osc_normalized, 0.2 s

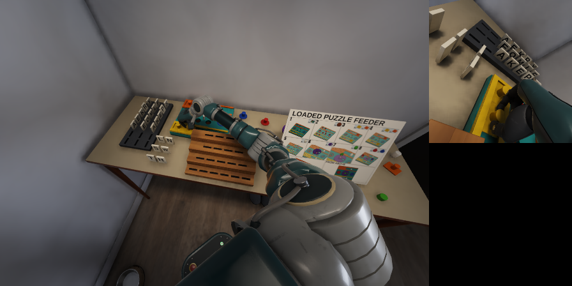R 655 -242 56, 8 -11 -99, 81 59 1, 12, tips 15 27 124, 16 63 125, 7 45 63, -10 43 56, -22 42 50. Base. Head -34 54. Camera 114 -45 691, 48 -33 -82, -57 -82 0

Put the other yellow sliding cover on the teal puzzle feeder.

[0.000, 0.000, 0.000, 0.000, 0.000, 0.000, 0.57, -0.004, -0.041, 0.001, 0.001, 0.034, 0.000, 0.000, 0.006, 0.025, 0.001, -0.008, 0.014, 0.004, -0.019, 0.019, 0.000, 0.000, 0.000, 0.000, 0.000]
